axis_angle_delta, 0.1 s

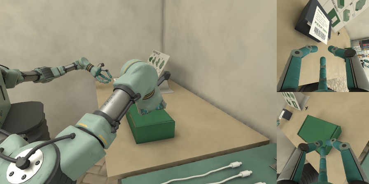R 608 -284 170, 50 55 -67, -12 -72 -68, 11, tips 0 -9 147, 13 8 146, -14 8 146. L 671 458 86, 65 -57 -51, 39 -32 86, 33, tips 0 25 147, 21 -12 146, -21 -12 146. Base. Camera 304 -790 441, 42 84 -34, 89 -45 -3

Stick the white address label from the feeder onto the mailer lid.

right position: 0.6 0.0 0.0; rotation: -0.34 -0.88 0.33 2.3; gripper: 0.3; thumb: 0.0 0.4 0.0; index: -0.4 -0.3 0.0; middle: 0.4 -0.3 0.0
left position: 1.1 0.2 -1.0; rotation: 0.23 -0.85 0.47 0.4; gripper: 3.4; thumb: 0.0 -0.1 -0.1; index: 0.0 0.0 0.0; middle: 0.0 0.0 0.0
base: 0.0 0.0 0.0
